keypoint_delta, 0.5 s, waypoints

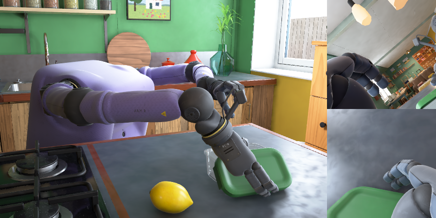R 205 272 633, 57 53 63, 27 60 -75, 83, tips 17 -20 98, 26 102 100, 7 102 100. L 202 189 854, 27 59 -76, -22 81 54, 44, tips 17 -10 106, 26 -70 107, 7 -70 107. Camera 329, 0 23 97, 100 0 0

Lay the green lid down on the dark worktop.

R498505502501501500501501499t500498499i500501499m500501499 L500500500501496498499503503t500500500i500500500m500500500
